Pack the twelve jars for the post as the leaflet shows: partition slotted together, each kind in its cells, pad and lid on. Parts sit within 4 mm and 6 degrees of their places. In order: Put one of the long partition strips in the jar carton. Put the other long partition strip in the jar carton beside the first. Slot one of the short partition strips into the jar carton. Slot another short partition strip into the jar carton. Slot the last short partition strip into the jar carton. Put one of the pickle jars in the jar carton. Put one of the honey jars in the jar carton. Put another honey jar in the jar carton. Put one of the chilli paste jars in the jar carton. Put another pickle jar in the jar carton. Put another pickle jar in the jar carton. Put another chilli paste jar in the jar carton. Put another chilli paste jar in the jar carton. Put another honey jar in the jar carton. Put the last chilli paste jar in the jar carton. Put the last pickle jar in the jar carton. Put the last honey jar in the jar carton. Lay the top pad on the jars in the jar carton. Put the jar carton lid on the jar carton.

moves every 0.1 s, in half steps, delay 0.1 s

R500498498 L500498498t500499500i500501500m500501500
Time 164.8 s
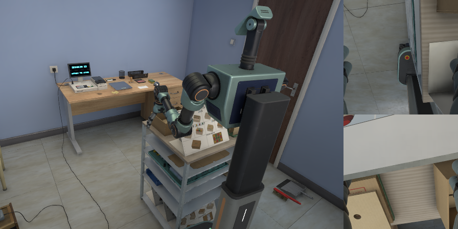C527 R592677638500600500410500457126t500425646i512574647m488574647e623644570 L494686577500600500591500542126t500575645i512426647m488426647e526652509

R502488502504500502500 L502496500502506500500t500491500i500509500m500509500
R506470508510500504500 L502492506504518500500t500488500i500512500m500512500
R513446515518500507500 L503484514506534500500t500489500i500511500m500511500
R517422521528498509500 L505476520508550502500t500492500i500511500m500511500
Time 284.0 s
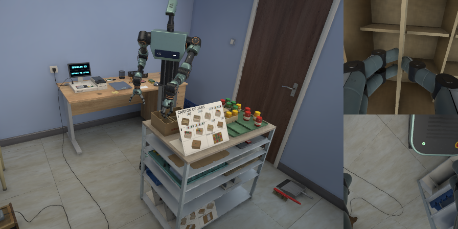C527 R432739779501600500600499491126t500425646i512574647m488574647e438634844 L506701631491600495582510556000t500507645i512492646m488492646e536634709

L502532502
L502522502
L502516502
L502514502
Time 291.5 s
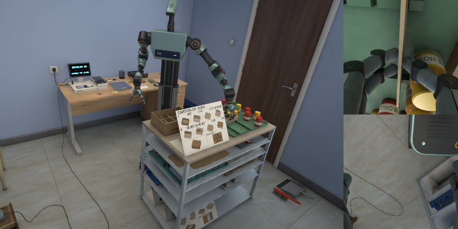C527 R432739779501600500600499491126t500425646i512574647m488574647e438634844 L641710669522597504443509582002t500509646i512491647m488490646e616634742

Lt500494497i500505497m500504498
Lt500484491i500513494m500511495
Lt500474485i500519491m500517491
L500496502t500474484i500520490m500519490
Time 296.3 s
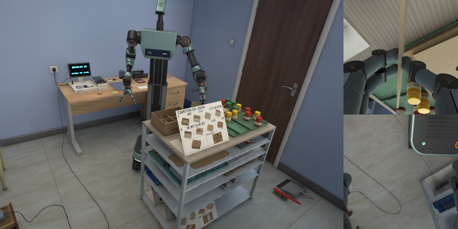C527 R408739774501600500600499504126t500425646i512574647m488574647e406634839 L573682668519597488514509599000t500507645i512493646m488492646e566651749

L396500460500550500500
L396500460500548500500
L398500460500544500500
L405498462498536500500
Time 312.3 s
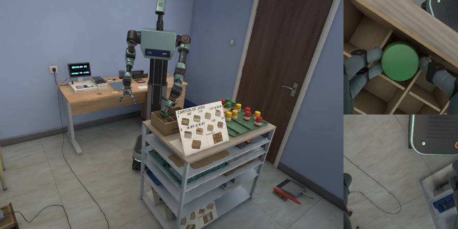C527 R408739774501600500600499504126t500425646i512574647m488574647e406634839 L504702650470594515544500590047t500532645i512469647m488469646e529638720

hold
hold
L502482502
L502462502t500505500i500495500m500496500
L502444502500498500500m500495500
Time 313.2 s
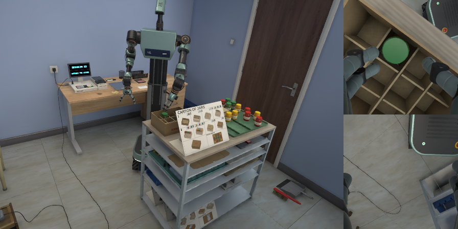C527 R408739774501600500600499504126t500425646i512574647m488574647e406634839 L511687652470595511534500594056t500537645i512464647m488464646e533642724

L615494535500446494500
L621500537502436494500
L617500537502430494500
L609498534502428494500
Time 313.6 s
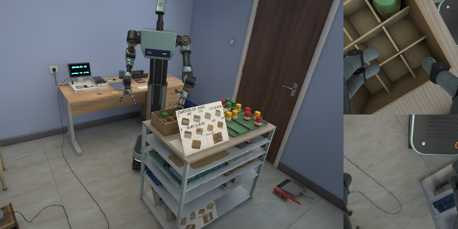C527 R408739774501600500600499504126t500425646i512574647m488574647e406634839 L537687659473596498488499599056t500537645i512464647m488464646e553649737

L605498532504426494500
L599498530506426496500
L595498530506428496500
L591498530506428496500
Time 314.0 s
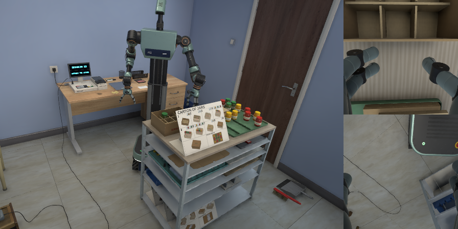C527 R408739774501600500600499504126t500425646i512574647m488574647e406634839 L559687665481597488438497578056t500537645i512464647m488464646e573648749

L589498528506426496500
L587498528506426496500
L589498528508426498500
L589498526508426500500
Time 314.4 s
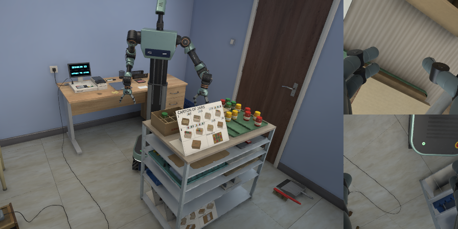C527 R408739774501600500600499504126t500425646i512574647m488574647e406634839 L579687671490598485406496533056t500537645i512464647m488464646e588640758

L587498526508426500500
L587498526506426500500
L587498526506428502500
L593498528506426504500
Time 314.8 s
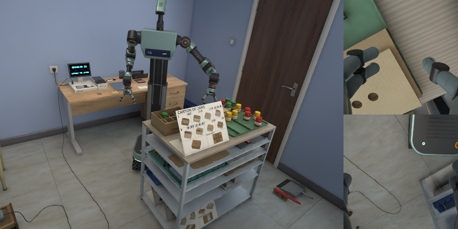C527 R408739774501600500600499504126t500425646i512574647m488574647e406634839 L599687676497599487403494478056t500537645i512464647m488464646e600629763

L593498528506426504500
L595498528506428504500
L601498530506426504500
L605498530504428506500
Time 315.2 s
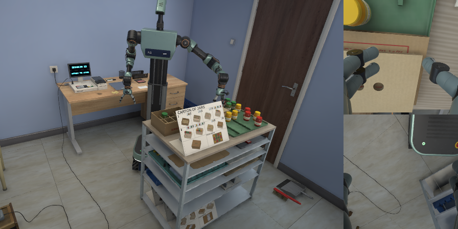C527 R408739774501600500600499504126t500425646i512574647m488574647e406634839 L621687682499600491430493429056t500537645i512464647m488464646e607618765

L609496530502430506500
L615496533502432504500
L615498533500438504500
L603512528500452504500
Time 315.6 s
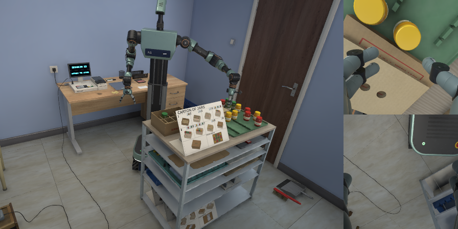C527 R408739774501600500600499504126t500425646i512574647m488574647e406634839 L646687689499600492474492404056t500537645i512464647m488464646e610613763

L585526525500464502500
L547536516500480500500
L518536507500492498500
L504524502
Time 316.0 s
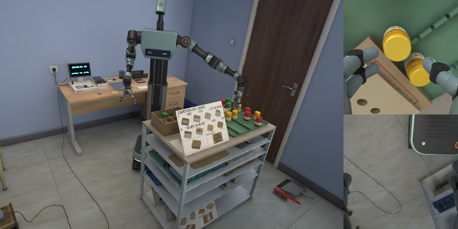C527 R408739774501600500600499504126t500425646i512574647m488574647e406634839 L658694693498600491493491401056t500537645i512464647m488464646e606617754

hold
hold
hold
hold
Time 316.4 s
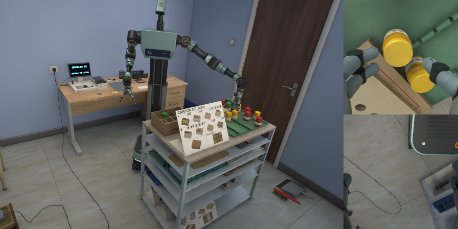C527 R408739774501600500600499504126t500425646i512574647m488574647e406634839 L658695693499600491493491401056t500537645i512464647m488464646e605617753

hold
L496498500
L494498500
hold
hold
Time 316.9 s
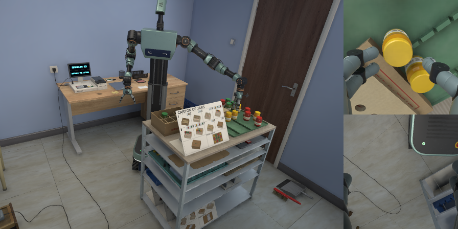C527 R408739774501600500600499504126t500425646i512574647m488574647e406634839 L658695693499600491492491401056t500537645i512464647m488464646e605618754

hold
L498516500t500498500i500502500m500501500
L498532500t500494500i500505500m500505500
L496534500t500498500i500502500m500501500
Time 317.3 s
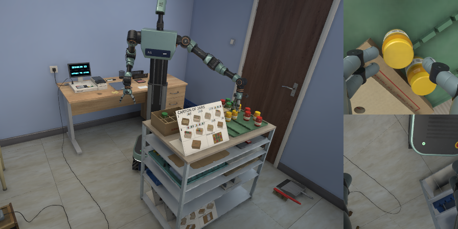C527 R408739774501600500600499504126t500425646i512574647m488574647e406634839 L658699693499600491493491401053t500535645i512465647m488465646e604619751

L498528502t500491499i500507499m500507499
L498514502t500497500i500503500m500503500
L498502502500500498500t500496500i500505500m500504500
Lt500501501i500499501m500504501
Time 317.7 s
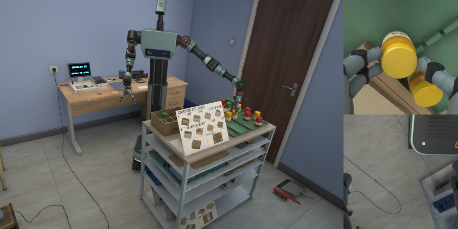C527 R408739774501600500600499504126t500425646i512574647m488574647e406634839 L658703693499600492492491401044t500530645i512470646m488469646e602620748

L498498502i500499500
Lt500498500i500502500m500501500
Lt500487497i500510498m500508498
Lt500476492i500518495m500516495
L498494500t500472489i500522493m500521493
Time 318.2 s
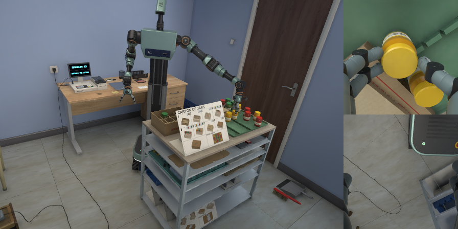C527 R408739774501600500600499504126t500425646i512574647m488574647e406634839 L658703693499600492492492401040t500529645i512471646m488471646e602620748

L500482502t500475490i500520494m500520494
L500462502t500475491i500521494m500521494
L498436502t500476491m500520494
L496414502i500520494
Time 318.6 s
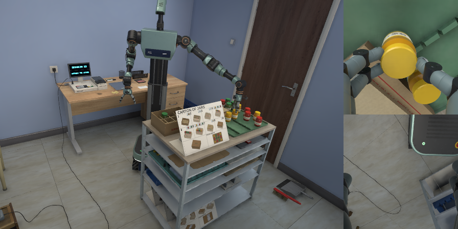C527 R409739774501600500600499504126t500425646i512574647m488574647e406634839 L658698693499600492492492401038t500527645i512472646m488472646e605618754

L488402498500502500500t500477492
L474402491500504500500
L443420478500510502500
L413448468500516502500
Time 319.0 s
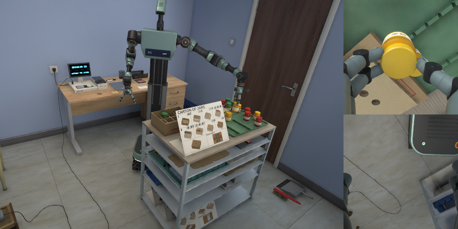C527 R408739774501600500600499504126t500425646i512574647m488574647e406634839 L655679691500600492490492401039t500527645i512472646m488472646e612608763

L396470460498522502500
L390488457498526502500
L386494455498528502500
L388496455498530502500t500478493m500519495
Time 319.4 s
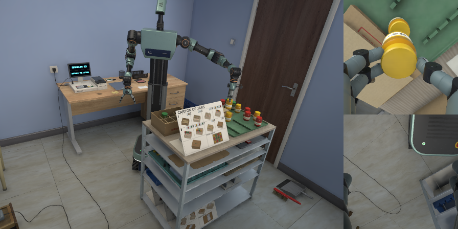C527 R408739774501600500600499504126t500425646i512574647m488574647e406634839 L632674682498600491473491404039t500527645i512472646m488472646e611610763

L386496455498534502500
L388496457498536502500
L384496457498538502500
L387496461498538500500i500519495m500518495
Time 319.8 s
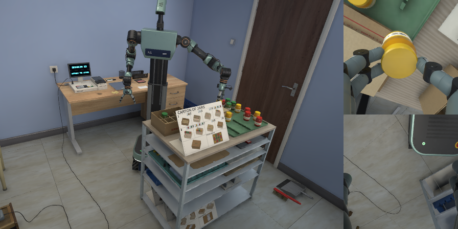C527 R408739774501600500600499504126t500425646i512574647m488574647e406634839 L607674672494599491449489414039t500528645i512472646m488472646e601625755

L385496461498540502500t500478492i500518495
L385496463498540502500m500517495
L383496463498540502500t500479493
L383498463498542502500
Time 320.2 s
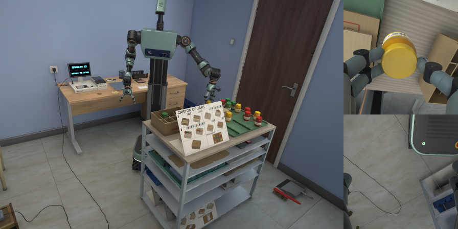C527 R408739774501600500600499504126t500425646i512574647m488574647e406634839 L582674663491599492426488434039t500528645i512472646m488472646e583638743

L385498467498540502500
L381496467498540502500
L385496469500540502500
L383496469500540502500
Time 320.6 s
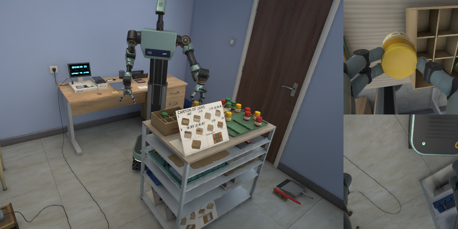C527 R408739774501600500600499504126t500425646i512574647m488574647e406634839 L557674655487599494410486459039t500528645i512472646m488472646e561644732

L383496471498538502500
L381496473498538502500
L385496473498534502500
L383496473498532502500
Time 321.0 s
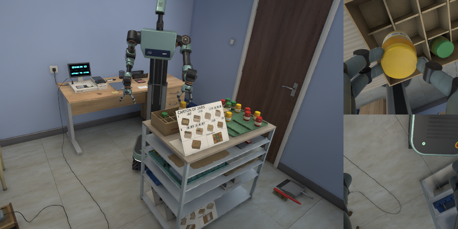C527 R408739774501600500600499504126t500425646i512574647m488574647e406634839 L531674649485599498402485487039t500528645i512472646m488472646e539642724

L387496475500530502500
L383496475500528502500
L393496476500522502500
L403496480498518502500
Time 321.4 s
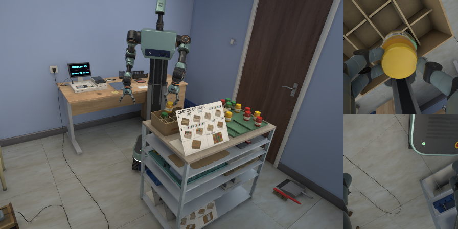C527 R408739774501600500600499504126t500425646i512574647m488574647e406634839 L506674643484599502402483509039t500528645i512472646m488472646e522634717

L427494485498514502500
L452494492500508502500
L478496497
hold
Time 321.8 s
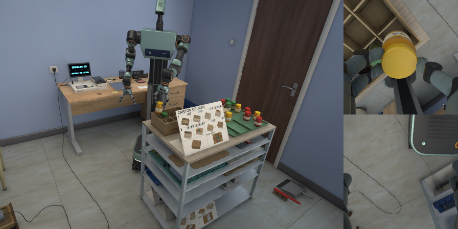C527 R408739774501600500600499504126t500425646i512574647m488574647e406634839 L491674639483598504403483518039t500528645i512472646m488472646e516628714

L502496502498500500500
hold
hold
hold
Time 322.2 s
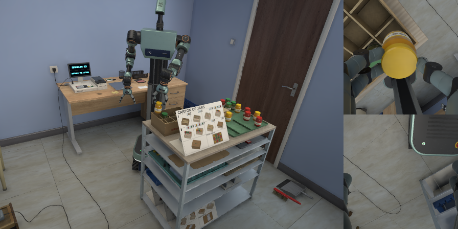C527 R408739774501600500600499504126t500425646i512574647m488574647e406634839 L491674639483599503403483518039t500528645i512472646m488472646e516628715

hold
L504496504
L506496504
hold
hold
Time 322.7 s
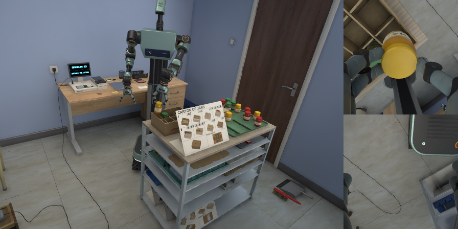C527 R408739774501600500600499504126t500425646i512574647m488574647e406634839 L491674639483599503403483518039t500528645i512472646m488472646e516629715

hold
L502508504
L502520504
L502538504
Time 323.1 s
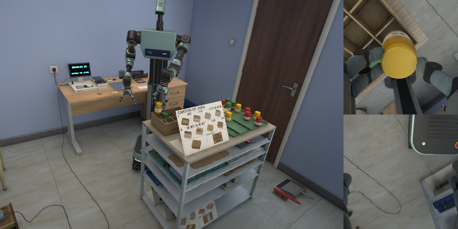C527 R408739774501600500600499504126t500425646i512574647m488574647e406634839 L491677640483599503403483518039t500528645i512472646m488472646e516629715

L500552502
L502560502
L502562502
L502560502
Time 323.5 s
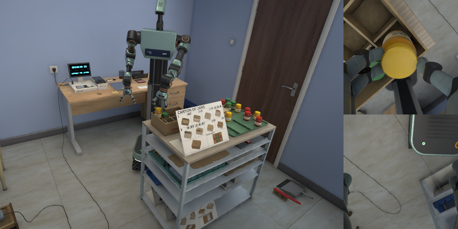C527 R408739774501600500600499504126t500425646i512574647m488574647e406634839 L491690640483599504403483518039t500528645i512472646m488472646e517630716

L502556502
L502542504
L500526504t500484495i500514496m500513497
L500512502t500495499i500505499m500504499
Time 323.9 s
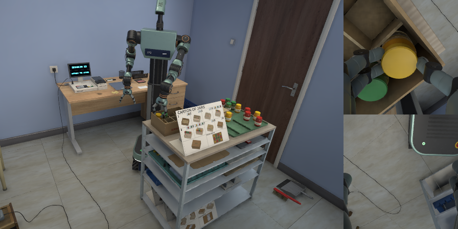C527 R408739774501600500600499504126t500425646i512574647m488574647e406634839 L491701640483599504403483518039t500528645i512472646m488472646e518629715

Lt500501500i500499500m500499500
Lt500502500i500498500m500498500
Lt500502500i500496500m500497500
Li500497500
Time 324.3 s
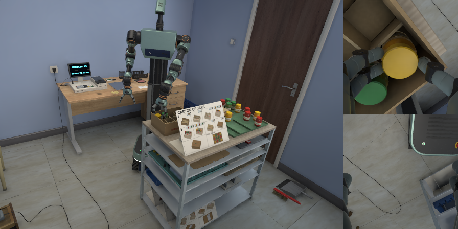C527 R408739774501600500600499504126t500425646i512574647m488574647e406634839 L491701640483599503403483518044t500531645i512470646m488470646e518629714

Li500499500
hold
hold
L502482504t500499499
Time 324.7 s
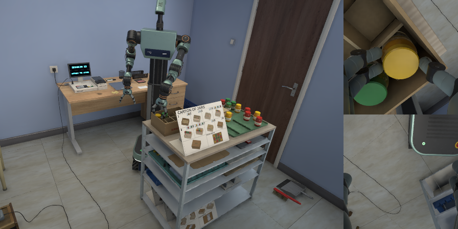C527 R408739774501600500600499504126t500425646i512574647m488574647e406634839 L491701640483599503403483518047t500532646i512469646m488469646e518629714

L502464502t500504499i500496500m500496500
L504444502t500506499i500495500m500495500
L512436506t500505500
L537446514500498500500
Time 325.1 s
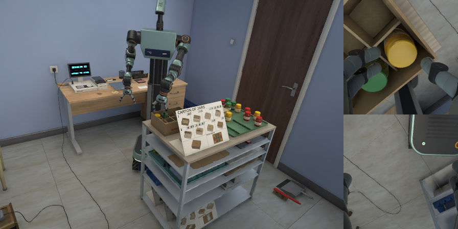C527 R408739774501600500600499504126t500425646i512574647m488574647e406634839 L492690640483599503403483518055t500537645i512465646m488465646e518631716

L569468523500496498500t500501501
L597484530502492498500
L615494533502490500500
L623500535500488498500
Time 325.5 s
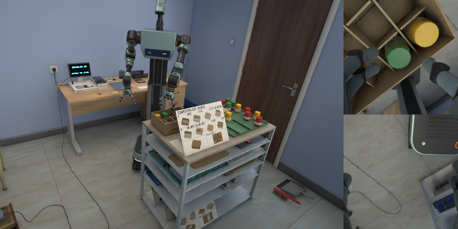C527 R408739774501600500600499504126t500425646i512574647m488574647e406634839 L511686646484599502402484513057t500538646i512464646m488464646e528640723

L619500535500486498500
L621498537502484498500
L617498535500484498500
L619500535500484498500
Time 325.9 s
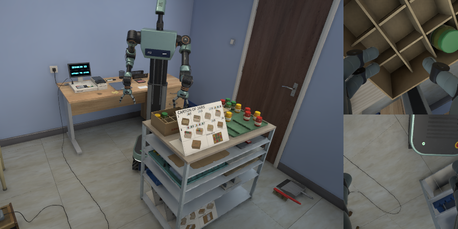C527 R408739774501600500600499504126t500425646i512574647m488574647e406634839 L538686653485599500401485501057t500538646i512464646m488464646e547646730

L621498537500484498500
L619498535500484498500
L621498537502482496500
L617498537502482498500
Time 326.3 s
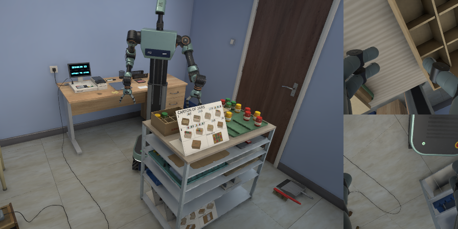C527 R408739774501600500600499504126t500425646i512574647m488574647e406634839 L564686660487599499401487488057t500538646i512464646m488464646e569645739

L617498535500482498500
L621498537500482496500
L617498535500484498500
L617498535500484498500
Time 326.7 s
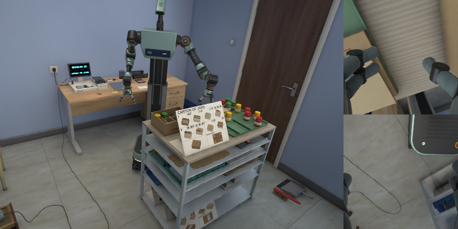C527 R408739774501600500600499504126t500425646i512574647m488574647e406634839 L590686668489599497404489476057t500538646i512464646m488464646e588637748

L619498537500482498500
L617498535500484498500
L619496535500486496500
L619498535500488496500
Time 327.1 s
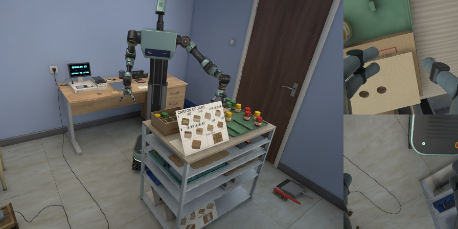C527 R408739774501600500600499504126t500425646i512574647m488574647e406634839 L617686675491600497407490464057t500538646i512464646m488464646e600626753

L613500533500490498500
L603512530500490498500
L579528525500492498500
L545538514
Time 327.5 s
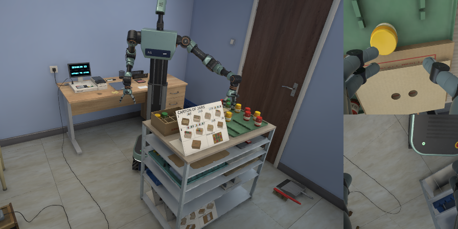C527 R408739774501600500600499504126t500425646i512574647m488574647e406634839 L639689682491600496410490457057t500538646i512464646m488464646e603621751

L516538505
L500524502
hold
hold
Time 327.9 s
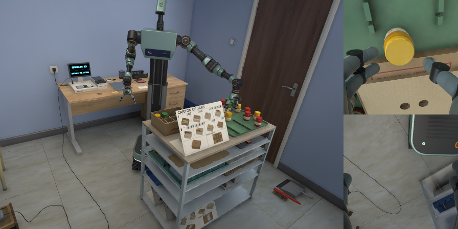C527 R408739774501600500600499504126t500425646i512574647m488574647e406634839 L642695682492600496410491457057t500538646i512464646m488464646e601622748

L498498502
L498500502
L498510498
L496520496
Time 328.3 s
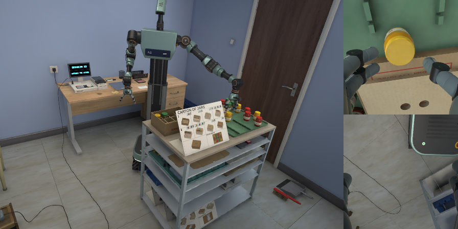C527 R408739774501600500600499504126t500425646i512574647m488574647e406634839 L642696682492600496410491457057t500538646i512464646m488464646e600622747

L496524496t500496499i500503500m500503500
L496522498t500497500
L496520500t500495499i500504500m500504500
L498516502t500488498i500509499m500509499
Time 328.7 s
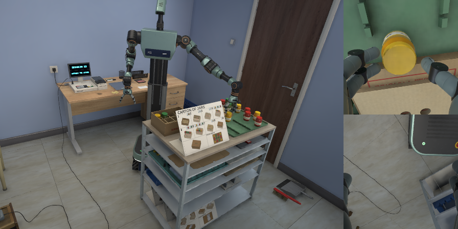C527 R408739774501600500600499504126t500425646i512574647m488574647e406634839 L641702681492600496410491457051t500535645i512466646m488467646e597623743

L498508504t500497500i500502500m500502500
L498500502t500502501i500499501m500499501
Lt500505502i500497501m500497501
Lt500501500i500504500m500503500
Lm500505500
